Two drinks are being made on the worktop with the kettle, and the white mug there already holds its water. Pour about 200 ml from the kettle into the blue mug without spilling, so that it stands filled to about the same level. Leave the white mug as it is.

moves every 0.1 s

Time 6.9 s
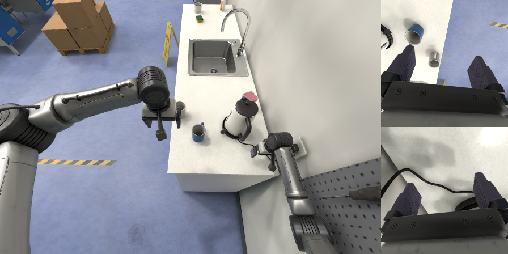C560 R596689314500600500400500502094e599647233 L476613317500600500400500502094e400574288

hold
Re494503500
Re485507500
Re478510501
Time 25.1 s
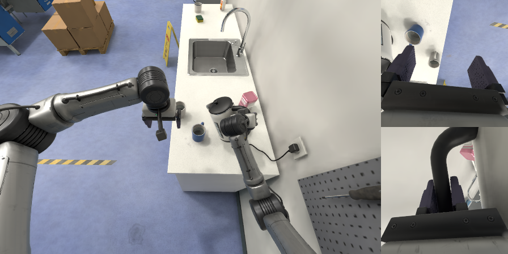C560 R570639342567551554427557537023e569649249 L476613317500600500400500502094e400574288

R507503495507516511500
R507503495507516511500
R506503495508516510500
R506503496509515510500
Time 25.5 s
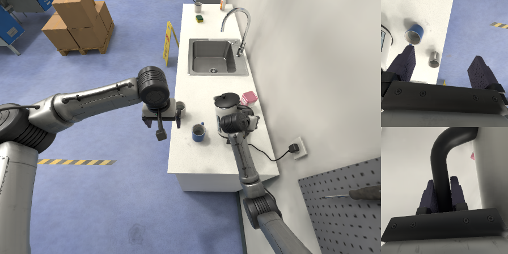C560 R573642340572554543432544559023e563649249 L476613317500600500400500502094e400574288

R506505496509515509500
R505505496509515509500
R505506496510516508500
R504505496511516507500e491499501
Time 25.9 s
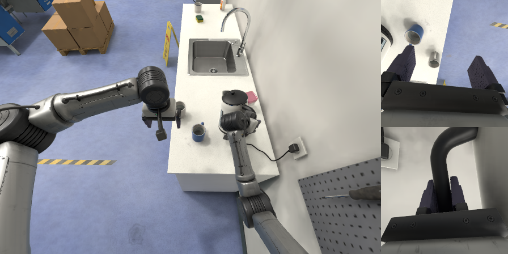C560 R576645338576557532445531577023e558649250 L476613317500600500400500502094e400574288

R504506497511516507500
R503506498511516506500
R502507498511516506500
R501507498511516505500
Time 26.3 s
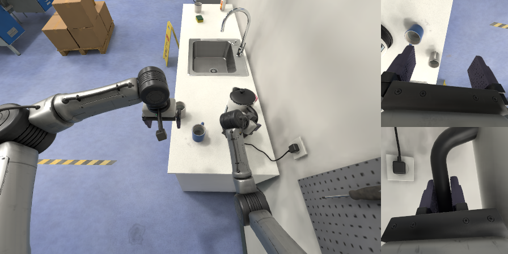C560 R578649337579558519463519591023e554648251 L476613317500600500400500502094e400574288

R501508499511516504500
R500509499511516503500
R499513499511516502500
R499517500510515502500
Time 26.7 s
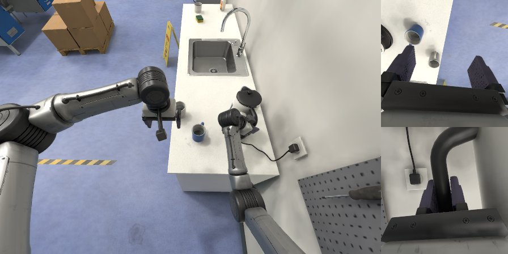C560 R578654336581558508484510598023e550646253 L476613317500600500400500502094e400574288

R500524500508511502500
R499529501506506501500
R499530501505503501500
R499525501
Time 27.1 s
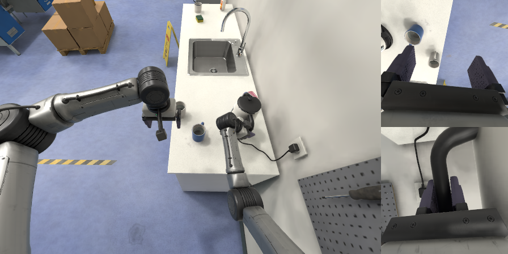C560 R578668335581559500496506600023e548645254 L476613317500600500400500502094e400574288

R500518502503500500500
R499514501501500500500
R499509501501500500500
R499504502
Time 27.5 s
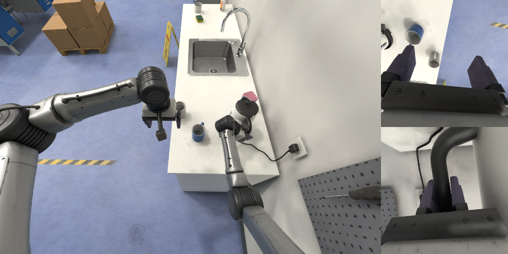C560 R578674335581559499496508600023e548645255 L476613317500600500400500502094e400574288

hold
hold
hold
R501500501501500501524
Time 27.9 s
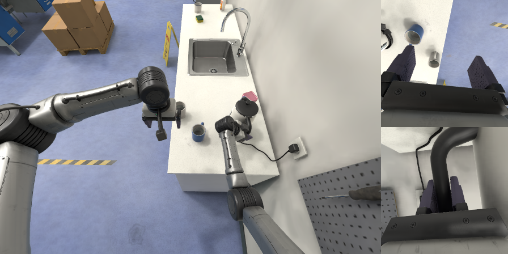C560 R578674335581559499496507600023e548645254 L476613317500600500400500502094e400574288

hold
hold
R500500500
R500501499500500501500
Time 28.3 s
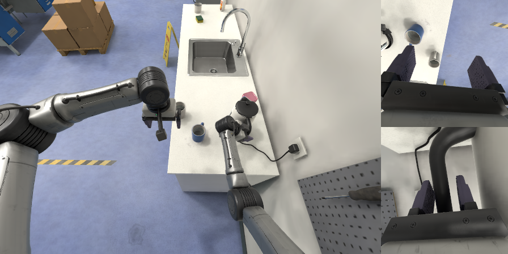C560 R578674336580559500496506600045e548646254 L476613317500600500400500502094e400574288

hold
hold
hold
hold
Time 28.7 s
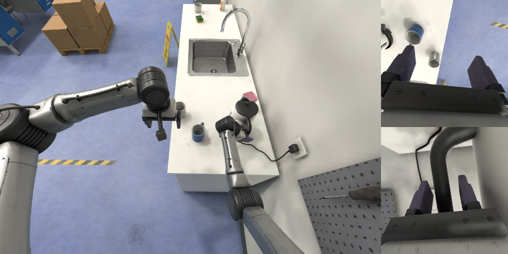C560 R578674335580560500496506600047e548646254 L476613317500600500400500502094e400574288

R499501500
R499501499
hold
hold
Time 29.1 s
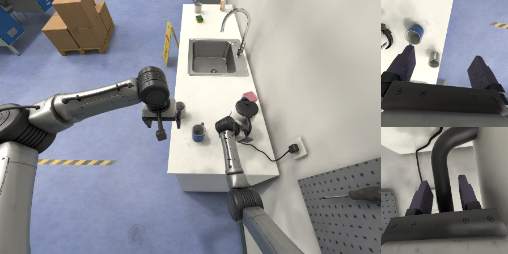C560 R578675335580560500496506600047e548646254 L476613317500600500400500502094e400574288

hold
R495496500
R488491499
R476483497500499500500
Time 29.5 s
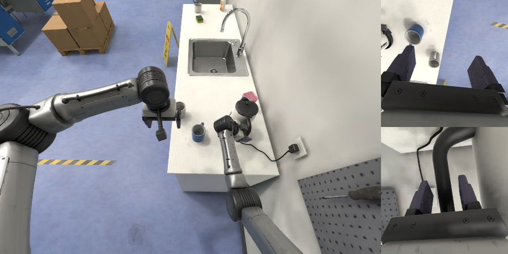C560 R575672335580560500496506600047e546646254 L476613317500600500400500502094e400574288

R469477492500497500500
R468475483500493500500e488510481
R474477474500489500500e494517470
R484484467499487499500
